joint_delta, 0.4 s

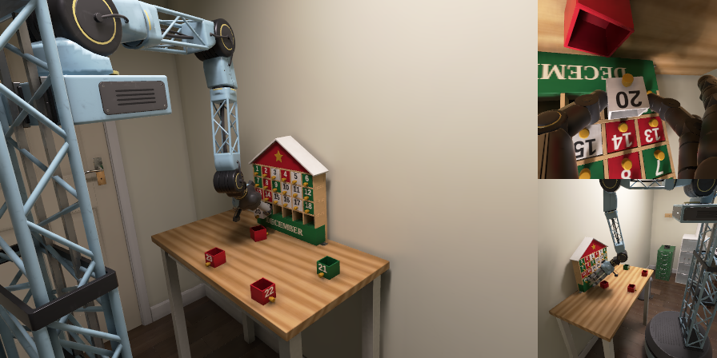R joints -12 83 -4 109 -4 -61 -73, 718 98 103, 75 15 -65, -6 98 16, 46, tips 0 -37 176, 30 97 176, 0 33 178, -30 99 175. Torso joints 859. Camera -294 -697 562, 78 57 -25, 57 -82 -7

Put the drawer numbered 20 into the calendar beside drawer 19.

R502500496488498516502485t500514497i500500500m500481495r500500500
